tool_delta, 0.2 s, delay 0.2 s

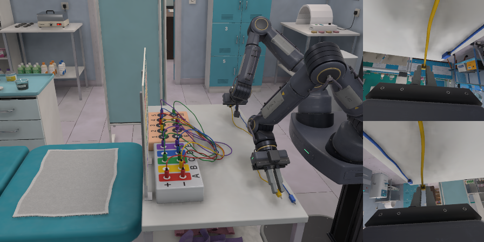R 252 618 1516, -7 60 80, -100 -2 -7, 11. L 304 619 825, 14 60 -79, 98 2 18, 11. Base. Camera 672, 0 43 90, 100 -1 0

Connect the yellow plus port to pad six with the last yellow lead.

R484555409505535520489 L463439430495534476489 B500500500
